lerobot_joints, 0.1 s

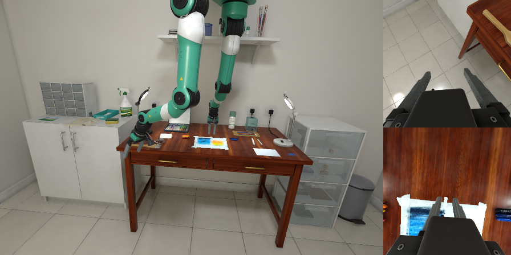R joints 52 8 52 -4 -45 13, 192 -459 36, 12 -22 -97, -89 -46 -1, 26. L joints 0 -6 75 0 -41 0, 330 200 83, 48 0 -88, 0 -100 0, 80. Torso joints 468. Base. Camera -379 781 517, 49 -81 -31, -85 -53 4
{"right_j1.pos": 51.7, "right_j2.pos": 8.0, "right_j3.pos": 52.0, "right_j4.pos": -3.5, "right_j5.pos": -45.5, "right_j6.pos": 13.3, "right_grip.pos": 33, "left_j1.pos": 0.0, "left_j2.pos": -5.6, "left_j3.pos": 75.4, "left_j4.pos": 0.0, "left_j5.pos": -41.1, "left_j6.pos": 0.0, "left_grip.pos": 100, "t1.pos": 467.6, "forward.pos": 0.0, "left.pos": 0.0, "turn_left.pos": 0.0}

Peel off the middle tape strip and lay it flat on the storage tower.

{"right_j1.pos": 51.1, "right_j2.pos": 12.2, "right_j3.pos": 42.6, "right_j4.pos": -4.4, "right_j5.pos": -41.6, "right_j6.pos": 15.1, "right_grip.pos": 33, "left_j1.pos": -0.1, "left_j2.pos": -5.5, "left_j3.pos": 75.3, "left_j4.pos": 0.0, "left_j5.pos": -41.1, "left_j6.pos": 0.1, "left_grip.pos": 100, "t1.pos": 467.6, "forward.pos": 0.0, "left.pos": -0.1, "turn_left.pos": 0.0}
